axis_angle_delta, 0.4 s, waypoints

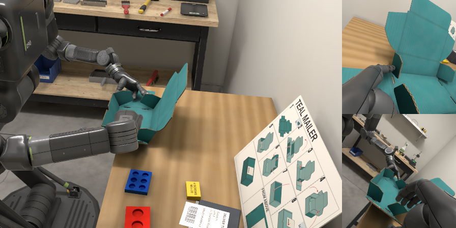R 406 -245 973, 0 41 -91, -7 91 41, 48, tips 15 15 124, 21 79 125, 4 78 125, -12 79 122, -28 81 110. L 371 91 875, 3 -86 -50, -100 -5 2, 96, tips 14 14 122, 24 -127 113, 4 -140 114, -10 -38 59, -21 -37 55. Base. Camera 535 -1087 1637, 0 83 -56, 100 5 8

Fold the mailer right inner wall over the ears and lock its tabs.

right position: 0.1 -2.0 -6.0; rotation: 0.99 0.13 0.03 21.6; gripper: 4.8; index: 0.0 0.1 0.0; middle: 0.0 0.0 0.0; ring: 0.0 0.0 0.0; little: 0.0 0.0 0.0
left position: -0.1 -0.1 -0.4; rotation: -0.95 -0.30 0.12 1.0; thumb: 0.0 -0.1 0.0; index: 0.0 -0.3 -0.3; middle: -0.1 0.0 0.0; ring: 0.0 0.1 0.0; little: 0.1 -0.1 0.1
base: 0.0 0.0 0.0
